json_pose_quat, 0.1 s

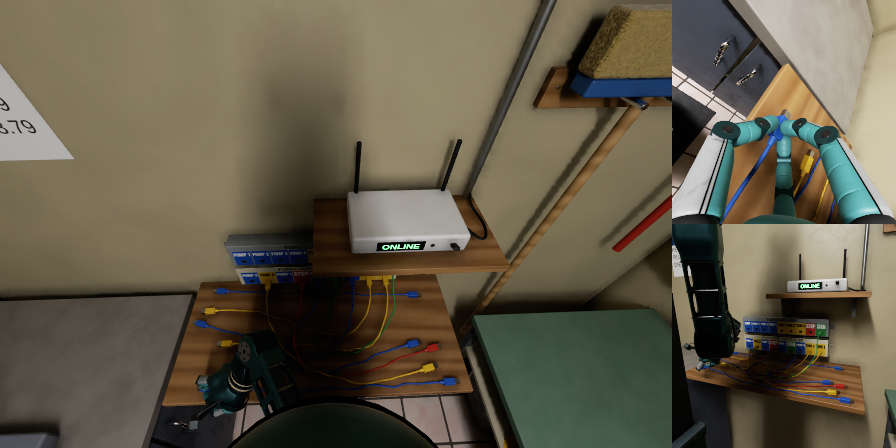R 309 307 943, 18 71 -68, 92 12 36, 8, tips 0 -16 152, 3 2 150, -15 9 151. Base. Camera 110 -2 1733, 68 -2 -73, -3 -100 0
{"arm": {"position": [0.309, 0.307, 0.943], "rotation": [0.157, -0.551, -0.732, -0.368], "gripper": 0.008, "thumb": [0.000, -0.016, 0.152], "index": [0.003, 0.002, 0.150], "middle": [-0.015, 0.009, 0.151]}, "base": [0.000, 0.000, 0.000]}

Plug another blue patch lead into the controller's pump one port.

{"arm": {"position": [0.315, 0.307, 0.946], "rotation": [0.155, -0.556, -0.729, -0.369], "gripper": 0.000, "thumb": [0.000, -0.003, 0.145], "index": [-0.004, -0.003, 0.146], "middle": [-0.001, -0.001, 0.143]}}
